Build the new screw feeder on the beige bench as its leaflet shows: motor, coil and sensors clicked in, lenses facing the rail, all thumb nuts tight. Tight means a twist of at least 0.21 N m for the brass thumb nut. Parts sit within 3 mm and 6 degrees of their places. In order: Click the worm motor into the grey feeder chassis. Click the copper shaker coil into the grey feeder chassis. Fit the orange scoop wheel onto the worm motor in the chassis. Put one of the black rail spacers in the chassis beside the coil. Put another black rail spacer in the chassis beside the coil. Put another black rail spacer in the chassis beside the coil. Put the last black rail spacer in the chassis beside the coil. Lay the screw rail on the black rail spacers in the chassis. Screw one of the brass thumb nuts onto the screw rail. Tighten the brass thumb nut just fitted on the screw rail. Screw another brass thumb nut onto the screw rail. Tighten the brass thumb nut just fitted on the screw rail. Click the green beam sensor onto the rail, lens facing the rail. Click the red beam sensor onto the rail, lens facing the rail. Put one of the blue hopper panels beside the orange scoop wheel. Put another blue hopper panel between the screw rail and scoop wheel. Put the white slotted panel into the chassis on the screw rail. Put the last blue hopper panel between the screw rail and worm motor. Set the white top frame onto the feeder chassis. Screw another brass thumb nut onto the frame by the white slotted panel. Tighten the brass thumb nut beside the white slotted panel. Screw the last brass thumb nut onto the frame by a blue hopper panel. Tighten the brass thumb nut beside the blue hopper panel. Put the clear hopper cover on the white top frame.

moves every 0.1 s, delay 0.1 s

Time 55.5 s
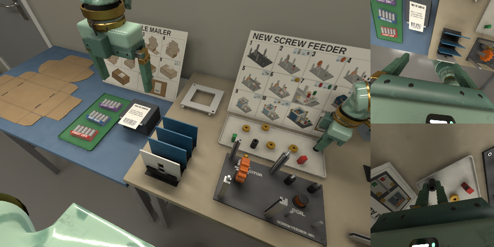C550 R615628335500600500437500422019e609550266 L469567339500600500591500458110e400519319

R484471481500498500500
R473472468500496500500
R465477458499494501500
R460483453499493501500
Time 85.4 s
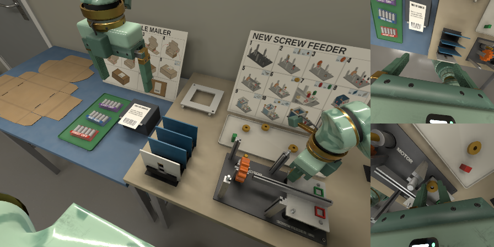C550 R580621306500600500582500557027e619567246 L469567339500600500591500458110e400519319

hold
hold
R500499500500500500500
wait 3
R500500500500500500510
R500500500500500500508
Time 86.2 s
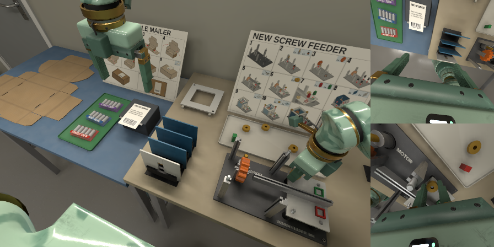C550 R580621306500600500582500557028e619567246 L469567339500600500591500458110e400519319

hold
hold
R499499499500498500500
R499499500500482500500
R499500500500462500500
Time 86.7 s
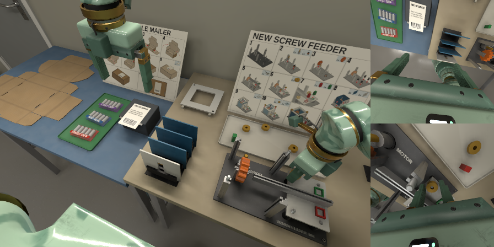C550 R579621306500600500580500560035e620567246 L469567339500600500591500458110e400519319

R500500500500449500500
R500500500500446500500
R500499499500446500500
R500499499500446500500
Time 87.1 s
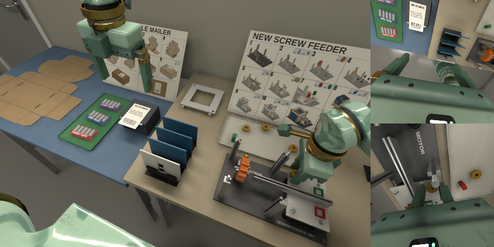C550 R579621307500600500521500598035e621561248 L469567339500600500591500458110e400519319

R500499499500446500500
R500500500500446500500
R500499500500446500500
R500499500500446500500
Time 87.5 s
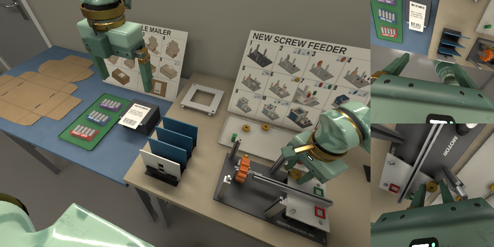C550 R579621307500600500446500584035e622556249 L469567339500600500591500458110e400519319

R500499499500446500500
R500499499500446500500
R500499499500445500500
R500499500500445500500
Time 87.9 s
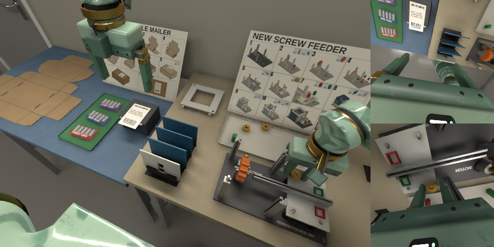C550 R579621307501600500402500521035e622550250 L469567339500600500591500458110e400519319

R500499500500446500500
R500500500500446500500
R500500499499446500500
R500499500499446500500
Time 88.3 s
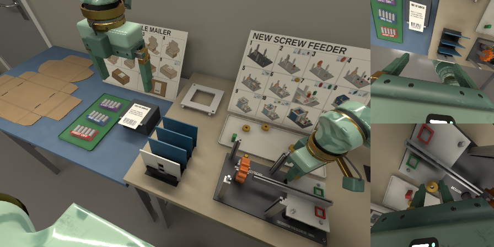C550 R579621307500600501411501454035e622547251 L469567339500600500591500458110e400519319

R500499500500446500500
R500499499500446500500
R500499499500446500500
R500499500500446500500
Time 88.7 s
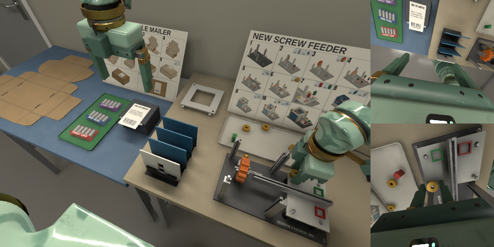C550 R579621307501600500470501405035e621542253 L469567339500600500591500458110e400519319

R500500500500446500500
R500500499499447500500
R500499499499463500500
hold
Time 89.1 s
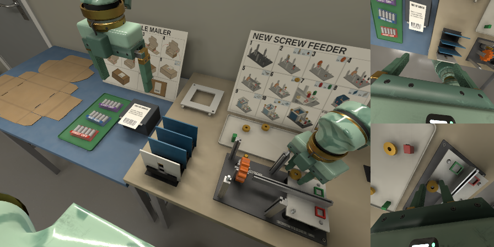C550 R579621307500600500552500415035e620538254 L469567339500600500591500458110e400519319

R500500500500497500500
R500500499500500500482
hold
hold
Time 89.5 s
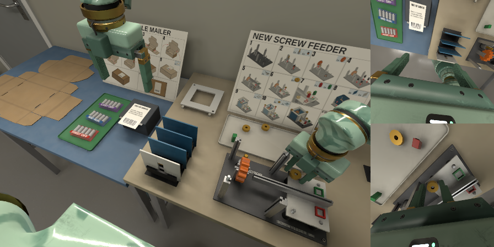C550 R579621307500600500558500418027e620537254 L469567339500600500591500458110e400519319

hold
R500499500500502500500
R500499500500519500500
R500499500500540500500
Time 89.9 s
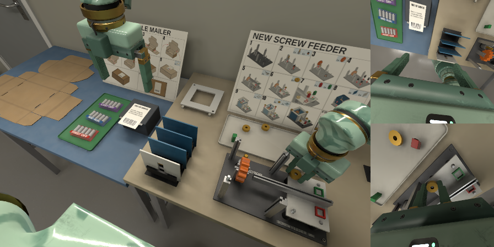C550 R580621307500600500555500416027e620537254 L469567339500600500591500458110e400519319

R500499500500553500500
R500499500501556500500
R499499500501557500500
R499499500501557500500
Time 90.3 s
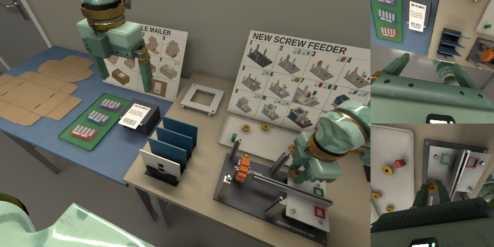C550 R580621306500600500473500404027e621542253 L469567339500600500591500458110e400519319

R499499500501556500500
R499499501501557500500
R499499501501557500500
R499499501501557500500
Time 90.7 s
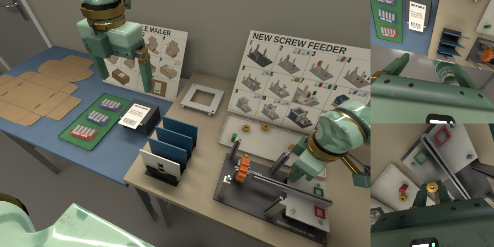C550 R579621306500600500411500454027e622547251 L469567339500600500591500458110e400519319

R500499501501556500500
R500499501501556500500
R500499501501557500500
R500499501501557500500
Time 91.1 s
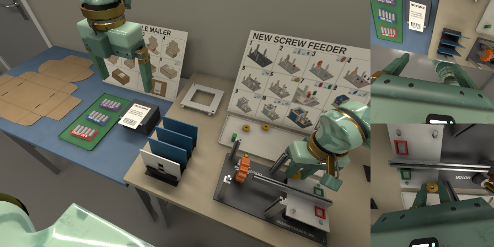C550 R580621306500600500403500524027e622551250 L469567339500600500591500458110e400519319

R500499501500556499500
R500499501500556499500
R499499501501557500500
R500499501501557500500
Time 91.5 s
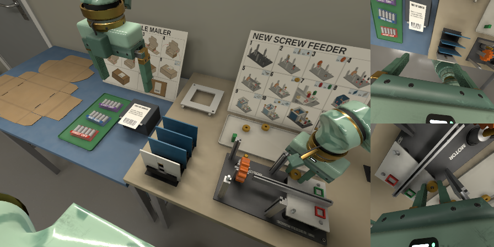C550 R580621306500600500461500592027e622558248 L469567339500600500591500458110e400519319

R500499501500556500500
R500499501500556500500
R499498501501556500500
R499498501501557500500
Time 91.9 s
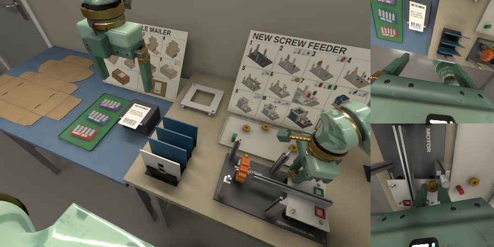C550 R580621306500600500540500592027e620564247 L469567339500600500591500458110e400519319

R499498501501557500500
R499498501501555500500
R499498501500538500500
R499498501500516500500
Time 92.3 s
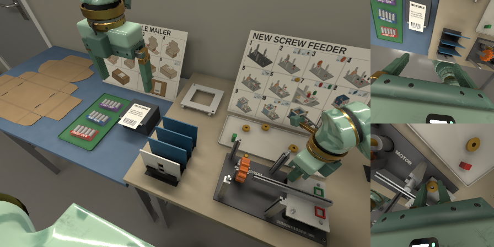C550 R580621306500600500591500542027e619569246 L469567339500600500591500458110e400519319

R499498501501503500500
hold
hold
R499498501501499500510
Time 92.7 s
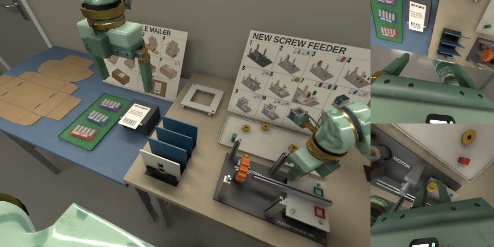C550 R580621306500600500592500539027e619569246 L469567339500600500591500458110e400519319

R499498501501499500508
hold
hold
R500500499500498500500
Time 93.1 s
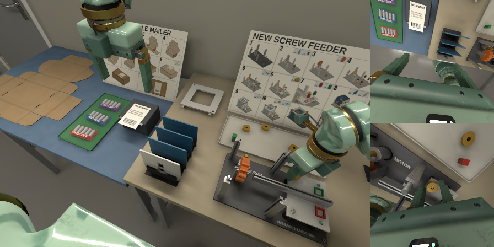C550 R579621307500600501592500539035e619569246 L469567339500600500591500458110e400519319

R500500499500482500500
R500500499500462500500
R500499499500449500500
R500499500500446500500
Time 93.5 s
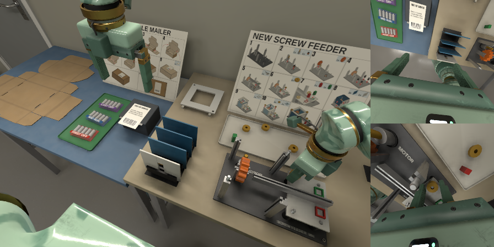C550 R579621307500600500565500576035e620566246 L469567339500600500591500458110e400519319

R500499500500446500500
R500500499500446500500
R500500499500446499500
R500499499500446499500
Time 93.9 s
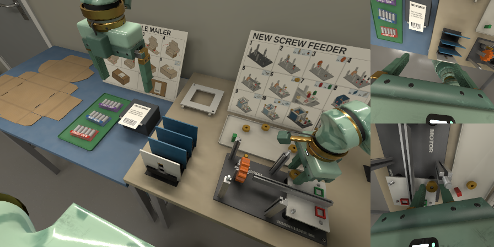C550 R579621307500600500502500600035e621561247 L469567339500600500591500458110e400519319

R500499500500446500500
R500499500500446500500
R500500500500446500500
R500499499500446500500
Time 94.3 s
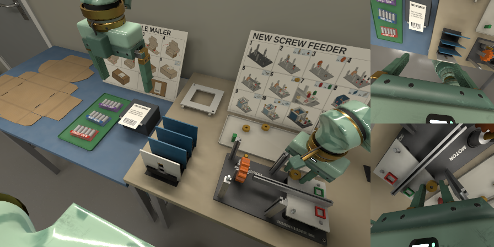C550 R579621307500600500424500565035e622554249 L469567339500600500591500458110e400519319

R500499499499446500500
R500499499500446500500
R500500500500446500500
R501500500500446500500
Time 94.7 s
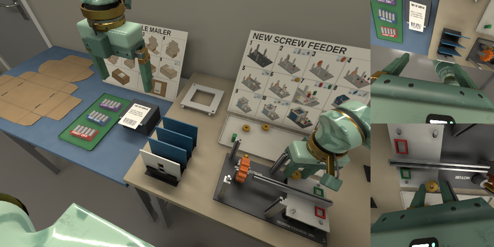C550 R579621307500600500400500493035e622549250 L469567339500600500591500458110e400519319

R500499500500445500500
R500499499500445500500
R500499499500446500500
R500500499500446500500
